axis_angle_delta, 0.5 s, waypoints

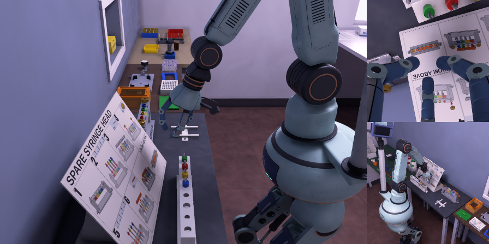R 385 30 974, 36 3 -93, 71 64 29, 28, tips 0 -22 146, 19 11 146, -19 11 146. Base. Camera 401 823 1452, -5 -87 -49, -100 5 1

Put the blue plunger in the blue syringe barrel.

position: -3.4 13.5 -4.7; rotation: -0.16 0.75 0.65 26.8; gripper: 2.8; thumb: 0.0 0.0 0.0; index: 0.0 0.0 0.0; middle: 0.0 0.0 0.0
base: 0.0 0.0 0.0
